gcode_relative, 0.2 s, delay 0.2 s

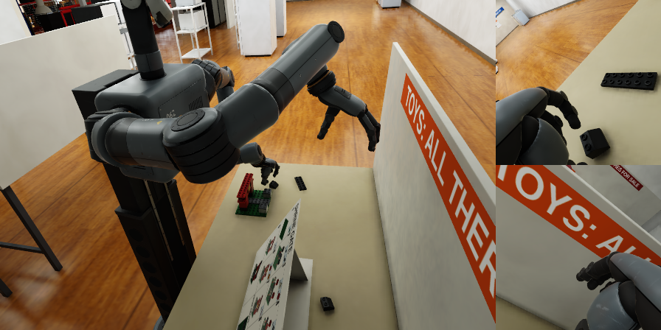R 537 50 1238, 0 0 -100, 100 0 0, 96, tips 17 -13 122, 29 106 123, 6 107 125, -18 107 121. L 207 390 807, 0 -1 -100, -14 -99 1, 26, tips 17 -17 107, 27 -75 109, 6 -43 75, -13 -40 66. Base. Camera 590 -631 1606, -36 76 -55, 92 37 -9

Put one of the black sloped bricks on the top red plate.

T2 G91 G1 X1.6 Y4.8 Z-3.4 A0.0 B0.0 C0.0 S25.3
